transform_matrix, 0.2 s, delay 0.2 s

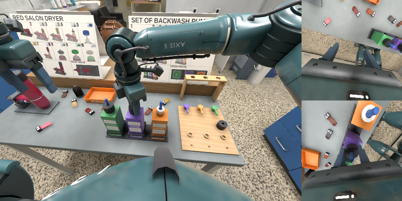R 364 88 158, 0 -1 -100, -82 -57 1, 36. L 331 351 257, 1 0 -100, 6 -100 0, 76. Base. Head 5 46. Camera 109 7 465, 69 6 -72, 9 -100 0
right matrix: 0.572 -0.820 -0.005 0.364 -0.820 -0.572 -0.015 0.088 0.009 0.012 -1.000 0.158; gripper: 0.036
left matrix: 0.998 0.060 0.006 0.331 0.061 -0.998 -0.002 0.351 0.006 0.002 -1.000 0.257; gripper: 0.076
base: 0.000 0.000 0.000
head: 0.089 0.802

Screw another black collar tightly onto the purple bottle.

right matrix: -0.344 -0.939 0.011 0.365 -0.939 0.343 -0.014 0.088 0.009 -0.015 -1.000 0.157; gripper: 0.020
left matrix: 0.998 0.060 0.006 0.331 0.060 -0.998 -0.002 0.351 0.006 0.002 -1.000 0.257
